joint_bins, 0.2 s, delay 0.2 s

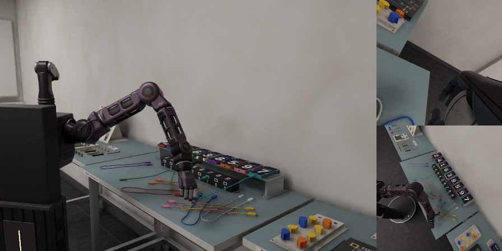R joints 161 52 88 101 -51 17 -67, -37 -624 94, 0 0 -100, -90 -44 0, 7, tips 15 25 90, 15 54 91, 5 36 62, -8 34 55, -18 33 50. Torso joints 651. Base. Camera -1124 -802 569, 97 17 -17, 17 -98 1

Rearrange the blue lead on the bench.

109 137 141 125 127 121 138 24 128 128 128 128 128 128 128 128 128 128 128 128 128 128 128 128 128 128 128
